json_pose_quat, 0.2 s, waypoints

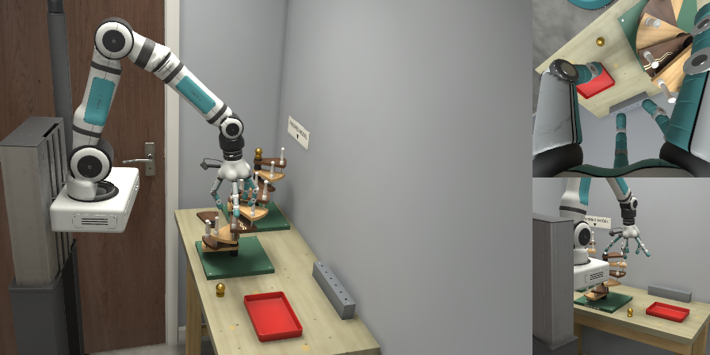R 490 54 300, 12 1 -99, 95 29 11, 79, tips 0 -55 147, 112 -36 129, 25 35 147, -26 36 147, -113 -37 129. Base. Camera 409 -1472 1017, 10 92 -38, 99 -8 7
{"arm": {"position": [0.490, 0.054, 0.300], "rotation": [0.045, 0.594, 0.802, 0.038], "gripper": 0.079, "thumb": [0.000, -0.055, 0.147], "index": [0.112, -0.036, 0.129], "middle": [0.025, 0.035, 0.147], "ring": [-0.026, 0.036, 0.147], "little": [-0.113, -0.037, 0.129]}, "base": [0.000, 0.000, 0.000]}

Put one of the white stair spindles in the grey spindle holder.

{"arm": {"position": [0.515, 0.088, 0.331], "rotation": [0.054, 0.628, 0.775, 0.046], "gripper": 0.058, "thumb": [0.000, -0.045, 0.147], "middle": [0.018, 0.025, 0.147], "ring": [-0.019, 0.026, 0.147], "little": [-0.112, -0.037, 0.129]}}
